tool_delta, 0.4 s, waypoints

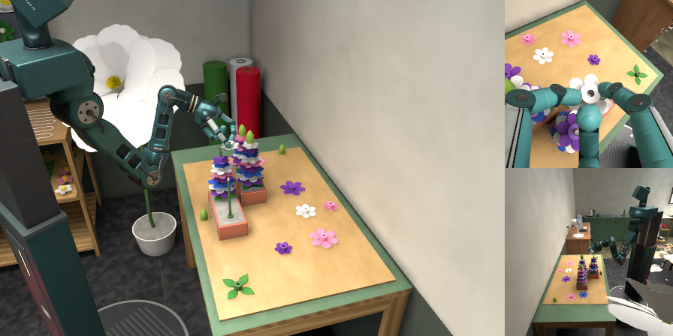R -89 678 1181, 58 66 -47, -73 18 -65, 24, tips 0 -18 143, 18 11 157, 19 -11 99. Base. Camera 1731, -1 55 84, 100 1 0

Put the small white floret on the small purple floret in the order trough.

R461508473499500501485t500502499i494497498m500500500 B500500500
